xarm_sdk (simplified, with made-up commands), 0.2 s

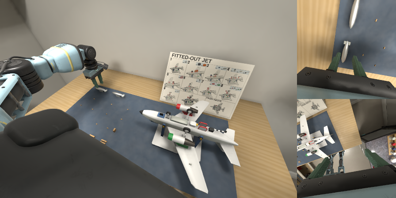R 421 -303 412, 0 0 -100, 0 -100 0, 110. L 524 604 82, 0 -1 -100, -99 -13 0, 37. Base. Head 29 46. Camera 167 39 550, 61 33 -72, 48 -88 0
right.set_servo_cartesian([420.9, -303.5, 412.5, -180.0, 0.0, -0.1])
right.set_gripper_position(850)
left.set_servo_cartesian([524.2, 603.8, 82.2, 179.8, -0.3, -82.7])
left.set_gripper_position(284)
base.move(0.0, 0.0, 0.0)
head.move(28.7, 46.3)

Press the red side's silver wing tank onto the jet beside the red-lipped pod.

right.set_servo_cartesian([420.9, -303.7, 412.2, -179.9, 0.0, -0.1])
left.set_servo_cartesian([527.8, 611.2, 68.7, 180.1, -0.1, -82.7])
base.move(-0.2, 0.0, 0.0)
head.move(28.6, 46.2)
